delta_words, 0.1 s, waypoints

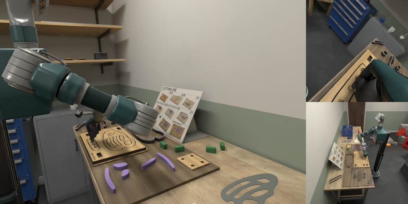R -325 357 906, 1 100 0, -68 1 73, 0, tips 21 44 80, 18 48 125, 6 43 74, -10 40 66, -22 39 60. Base. Camera 416, -1 19 98, 100 5 0

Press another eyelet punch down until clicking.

R down 4 near 1 tipnear 1t500500500i500501500m500500500r500499500l500500501 B500500500
